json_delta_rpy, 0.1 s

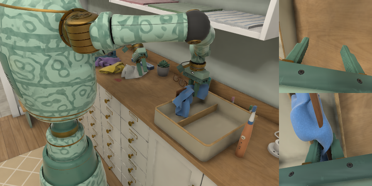R 519 -296 118, 1 1 -100, 1 100 1, 20. L 472 26 111, -14 -60 -78, 18 76 -62, 70. Base. Camera -200 -851 600, 52 70 -49, 81 -58 3

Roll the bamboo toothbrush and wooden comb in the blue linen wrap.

{"right": {"position": {"x": 0.2, "y": 9.3, "z": 5.9}, "grip": 0.16}}
